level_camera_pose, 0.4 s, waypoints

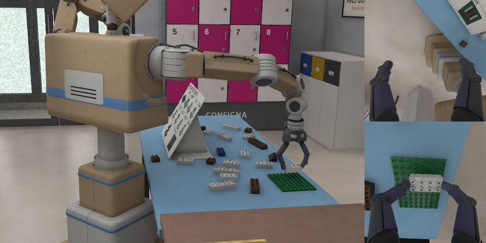R 425 573 1610, 0 100 0, 98 0 18, 56, tips 0 -36 146, 0 37 146. L -265 332 1961, 0 100 0, 80 0 -60, 126, tips 0 75 146, 0 -74 147. Base. Camera 629, 0 24 97, 100 -1 0
R606643653500600500598500518056t500500500i500500500 L434583740500600500580500440126t500500500i500500500 B500500500

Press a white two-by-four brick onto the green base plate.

R606645652500600500598500518042t500534488i500448477
